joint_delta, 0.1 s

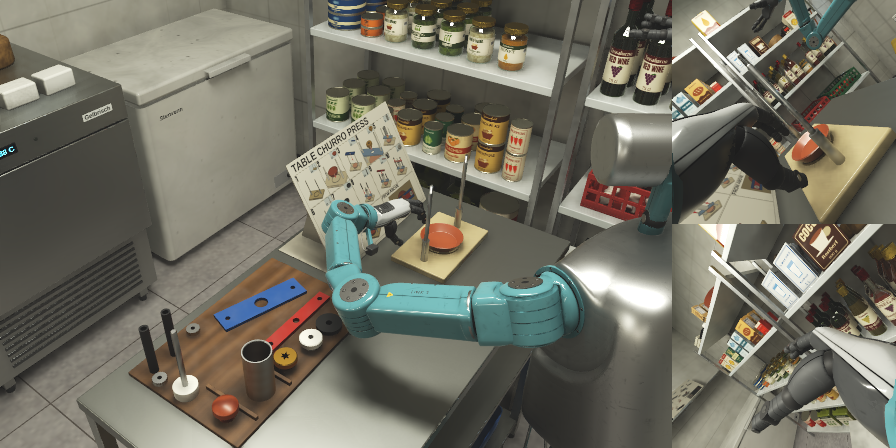R joints 93 42 -7 127 34 -106 119, 500 -316 547, 86 50 3, 50 -86 -2, 96, tips 15 -12 123, 21 106 124, 4 106 125. L joints 75 44 -61 71 137 -61 -78, 599 158 87, 10 -56 -82, -13 81 -57, 63, tips 15 -8 125, 24 -86 126, 6 -86 126. Torso joints 211. Base. Camera -437 817 991, 74 -33 -59, -41 -91 0

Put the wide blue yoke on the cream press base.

R501500499500500500500500 L532561462570435556578506t500503500i500496500m500497500
